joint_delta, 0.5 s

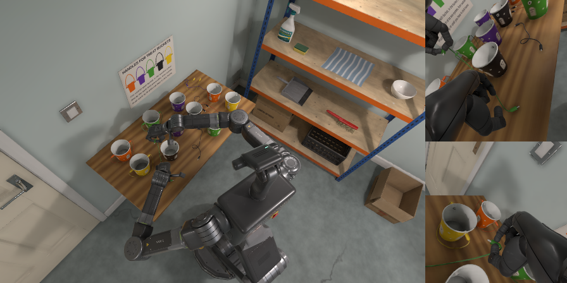R joints 90 1 -91 61 79 -42 14, 596 157 983, 11 13 -98, 63 76 17, 0, tips 18 35 107, 19 54 108, 7 45 62, -10 43 56, -22 42 50. L joints 36 54 -41 124 52 -70 25, 419 182 892, -3 -5 -100, -87 49 0, 12, tips 17 -28 107, 18 -66 107, 6 -43 74, -10 -40 66, -21 -38 59. Torso joints 299. Base. Camera -107 375 2143, 38 -36 -85, -60 -80 7

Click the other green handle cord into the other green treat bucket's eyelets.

R501500498500502502500500t501513494i504485488m500500500r500499501l500500500 L414476464434404604482501t500500500i500500500m500500500r500500499l500500500 B500500500
